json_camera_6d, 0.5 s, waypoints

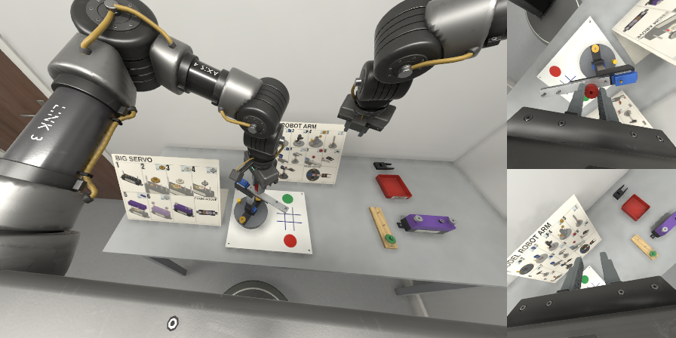R 310 -120 518, 29 24 93, 81 45 -37, 32. L 16 55 540, -3 62 78, -50 -69 53, 24. Base. Head 5 50. Camera 726, 0 -64 -77
{"right": {"position": [0.310, -0.120, 0.518], "rotation": [0.503, -0.861, 0.070, 0.814, 0.445, -0.372], "gripper": 0.032}, "left": {"position": [0.016, 0.055, 0.540], "rotation": [-0.866, 0.374, -0.333, -0.500, -0.688, 0.527], "gripper": 0.024}, "base": [0.000, 0.000, 0.000], "head": [0.089, 0.873]}

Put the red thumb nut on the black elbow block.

{"right": {"position": [0.310, -0.120, 0.519], "rotation": [0.504, -0.861, 0.071, 0.814, 0.446, -0.372], "gripper": 0.032}, "left": {"position": [0.017, 0.058, 0.545], "rotation": [-0.866, 0.374, -0.333, -0.500, -0.688, 0.526], "gripper": 0.000}, "base": [0.000, 0.000, 0.000], "head": [0.089, 0.873]}
